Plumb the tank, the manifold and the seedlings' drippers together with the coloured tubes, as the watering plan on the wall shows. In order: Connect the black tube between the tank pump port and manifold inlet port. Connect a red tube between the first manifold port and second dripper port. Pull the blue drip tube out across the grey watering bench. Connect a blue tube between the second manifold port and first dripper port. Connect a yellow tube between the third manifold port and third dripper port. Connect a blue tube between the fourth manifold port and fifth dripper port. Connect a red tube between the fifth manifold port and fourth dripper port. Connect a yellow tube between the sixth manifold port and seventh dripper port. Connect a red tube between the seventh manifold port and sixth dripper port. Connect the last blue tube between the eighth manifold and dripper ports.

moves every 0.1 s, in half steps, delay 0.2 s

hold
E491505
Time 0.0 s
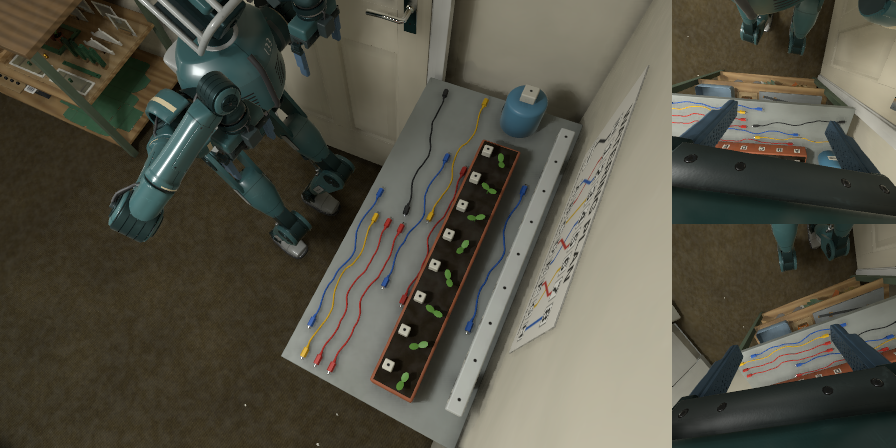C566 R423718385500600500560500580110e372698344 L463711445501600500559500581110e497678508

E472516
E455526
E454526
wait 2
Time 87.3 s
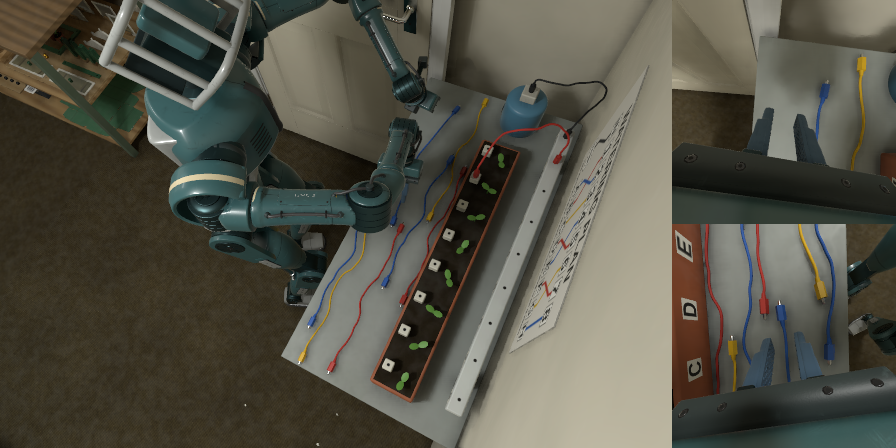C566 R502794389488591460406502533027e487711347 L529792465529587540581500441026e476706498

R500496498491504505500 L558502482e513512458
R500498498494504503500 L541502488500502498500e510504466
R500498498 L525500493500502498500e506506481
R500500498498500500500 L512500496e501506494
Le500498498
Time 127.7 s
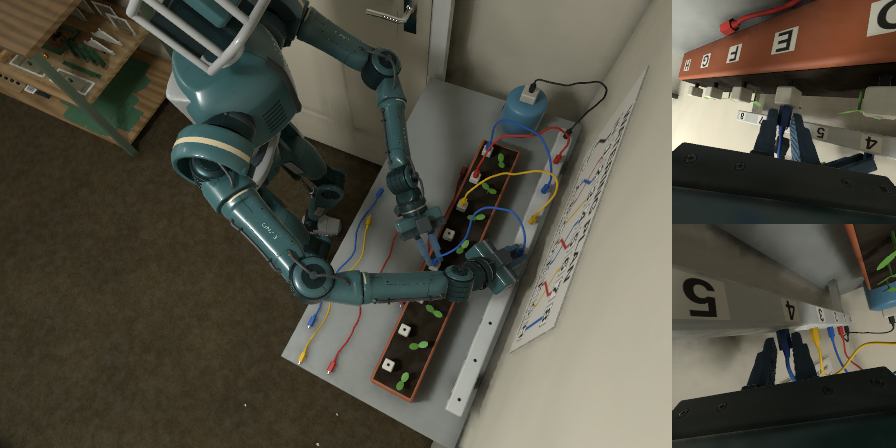C566 R570768337575550543451500587024e456722314 L522779338532550419593500537022e496738456

R495496498 L498496505
R484486493 L494488513502500499500
R467478483498500501500 L490482519504502500500
R446472468495498504500 L487478522508504499500
R431470457493498505500 L487480520514506499500
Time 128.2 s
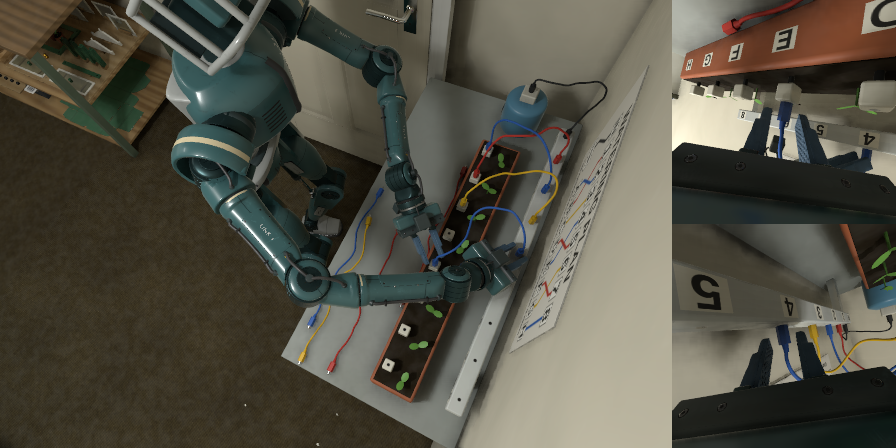C566 R568766336575550543451500587031e455721312 L521777340531551420593500536030e497738457

R421474454494496507500e432458454 L486488512519508499500
R417478454492496507500 L487494505522508500500
R414480452492496507500 L489494504522508500500
R412484458491496510500 L489494504522508500500
R409488467490494513500 L486492503521508498500e505458481
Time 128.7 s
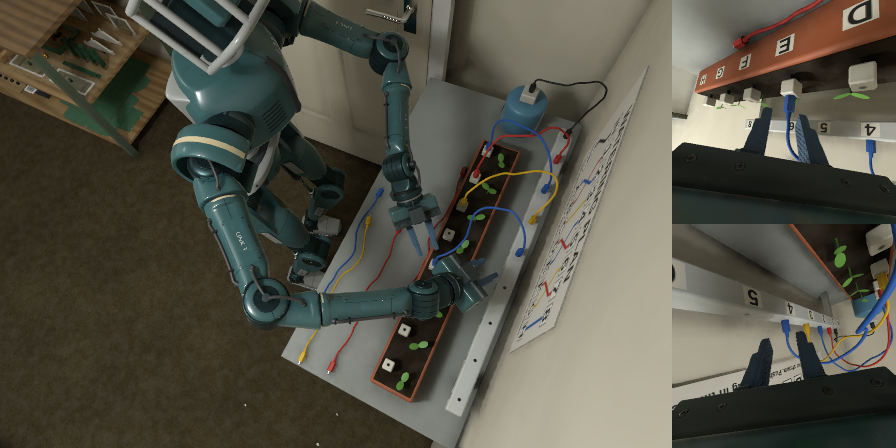C566 R547759324572556541449503586031e437711300 L517774344527562427595494530030e501729459

R405492482486494514500 L487490505519508499500
R400498497483494516500 L485488506517508500500
R400502508481492518500 L484488504515506500500
R399504510481492518500 L484490504515506500500
R408506513480492519496 L491492514516506498496
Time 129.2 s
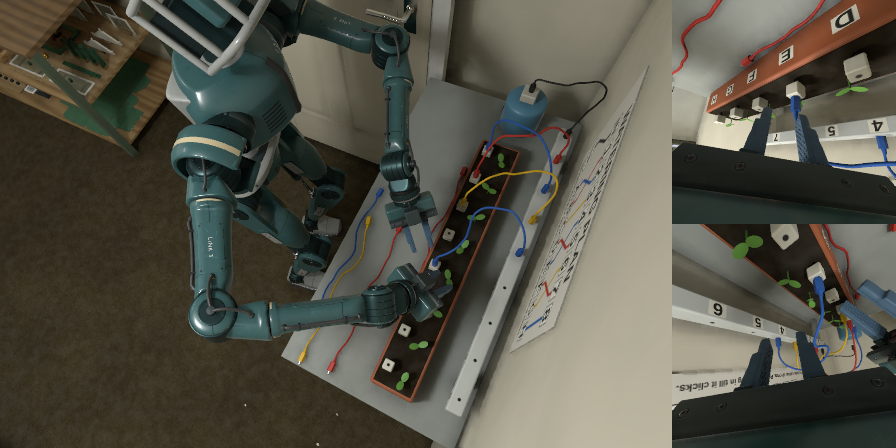C566 R521756320562570536444507583031e415705294 L513771345523574437597488521030e502719454

R428510518480494519500 L499496529516506498500
R458516530479494517500 L515504548518506497500
R490524540478494515500 L531512567522508496500e515476533
R513528549477496513500e563488501 L542518582524508495500
R523530551477498512500e578486506 L546520589523506493500
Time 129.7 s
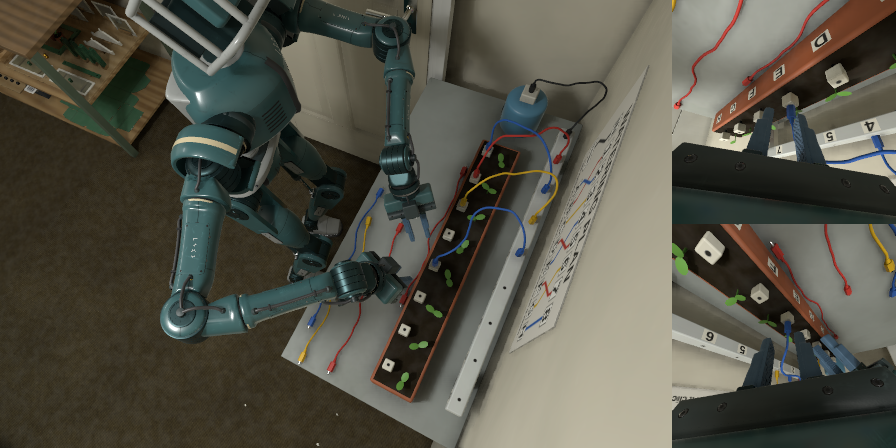C566 R502760327546586523437513577027e406704294 L515771356521584451598482511026e504712457

R523530551478498511500e584488511 L547522591525506492500
R523530551479498513500 L547520591526508494500
R525528551477496513500 L547518591526508494500
R525528551477496512500 L548518593525506492500
R523528551478498511500 L548520593525506492500
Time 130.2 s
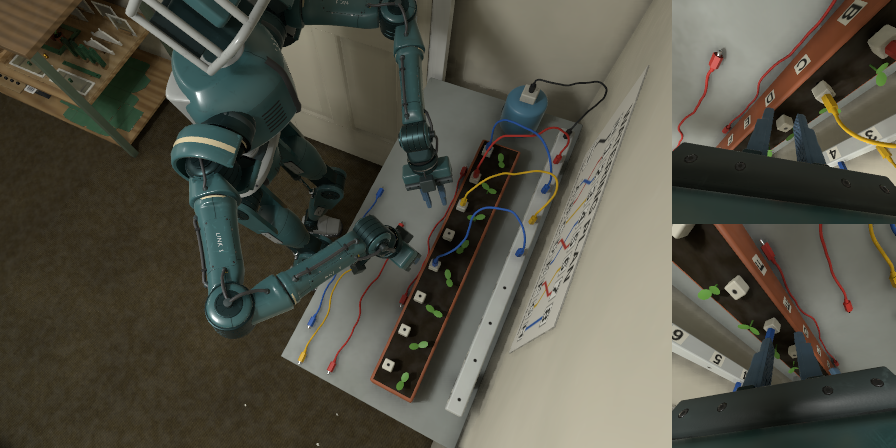C566 R509768341535594505433521572027e430701297 L528776381525592470596474499026e508708470

R523528551479498513500 L547520591523506493500e504486542
R523528551477496513500 L547518591523506493500
R523528553477496512500 L548518593525506492500
R523528553478498511500 L548518593525508492500
R523526551478498511500e577504575 L547516591525508492500
